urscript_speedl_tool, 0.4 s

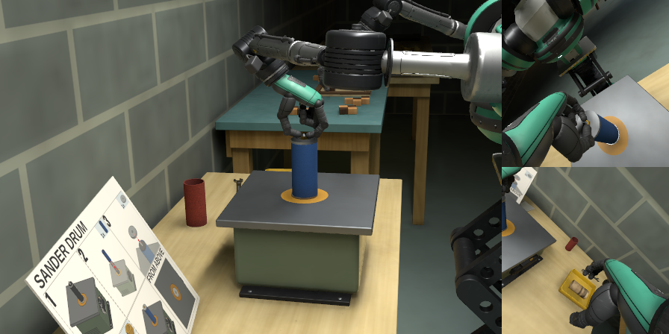R 225 293 1601, 1 100 1, -100 1 7, 76, tips 15 1 125, 24 92 126, 6 92 125, -10 40 66, -22 39 59. L 98 345 1283, 1 100 0, -99 1 17, 2, tips 19 -34 107, 18 -57 109, 7 -45 63, -10 -43 56, -22 -42 51. Base. Camera 633, -1 30 95, 100 4 0

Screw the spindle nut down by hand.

speedl(in_tool([0.000, 0.000, 0.000, 0.00, 0.00, 0.00]), a=5) # right
rq_move(54) # right
set_thumb([0.000, 0.000, 0.000]) # right
set_index([0.000, 0.000, 0.000]) # right
set_middle([0.000, 0.000, 0.000]) # right
set_ring([0.000, 0.000, 0.000]) # right
set_little([0.000, 0.000, 0.000]) # right
speedl(in_tool([0.000, 0.000, 0.000, 0.00, 0.00, 0.00]), a=5) # left
rq_move(232) # left
set_thumb([0.000, 0.020, 0.003]) # left
set_index([-0.004, -0.021, 0.002]) # left
set_middle([0.000, 0.001, 0.004]) # left
set_ring([0.000, 0.002, 0.003]) # left
set_little([0.000, 0.000, 0.000]) # left
set_base([0.000, 0.000, 0.000])
